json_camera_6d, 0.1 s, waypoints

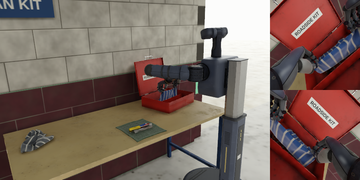R 402 -32 2175, -16 91 38, -82 -34 47, 0, tips 16 52 120, 24 55 125, 4 53 123, -13 51 122, -28 53 109. L 258 11 2037, -9 89 45, 55 42 -72, 0, tips 17 -46 122, 21 -58 126, 4 -51 123, -12 -50 121, -28 -52 110. Base. Camera 697, -4 -97 -25
{"right": {"position": [0.402, -0.032, 2.175], "rotation": [-0.552, 0.237, -0.800, -0.819, -0.337, 0.466], "gripper": 0.000, "thumb": [0.016, 0.052, 0.120], "index": [0.024, 0.055, 0.125], "middle": [0.004, 0.053, 0.123], "ring": [-0.013, 0.051, 0.122], "little": [-0.028, 0.053, 0.109]}, "left": {"position": [0.258, 0.011, 2.037], "rotation": [0.832, -0.177, 0.525, 0.546, 0.421, -0.724], "gripper": 0.000, "thumb": [0.017, -0.046, 0.122], "index": [0.021, -0.058, 0.126], "middle": [0.004, -0.051, 0.123], "ring": [-0.012, -0.050, 0.121], "little": [-0.028, -0.052, 0.110]}, "base": [0.000, 0.000, 0.000]}

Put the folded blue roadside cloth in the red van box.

{"right": {"position": [0.387, -0.022, 2.195], "rotation": [-0.551, 0.239, -0.800, -0.827, -0.285, 0.485], "gripper": 0.000, "thumb": [0.019, 0.068, 0.111], "index": [0.020, 0.041, 0.119], "middle": [0.004, 0.048, 0.121], "ring": [-0.013, 0.051, 0.122], "little": [-0.028, 0.055, 0.109]}, "left": {"position": [0.243, 0.020, 2.057], "rotation": [0.832, -0.181, 0.524, 0.551, 0.369, -0.748], "gripper": 0.000, "thumb": [0.019, -0.068, 0.110], "index": [0.020, -0.040, 0.118], "middle": [0.004, -0.047, 0.121], "ring": [-0.013, -0.050, 0.121], "little": [-0.027, -0.052, 0.110]}, "base": [0.000, 0.000, 0.001]}
